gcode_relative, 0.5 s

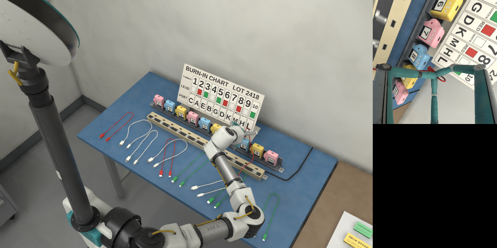R 835 -121 907, 75 1 -66, 66 2 75, 0, tips 0 -2 165, 7 3 168, -7 3 167. Base. Camera -230 -603 2300, 51 41 -75, 58 -81 -4

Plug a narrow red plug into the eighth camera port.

G91 G1 X1.6 Y-0.5 Z-0.8 A0.2 B-0.2 C-0.1 S0.0
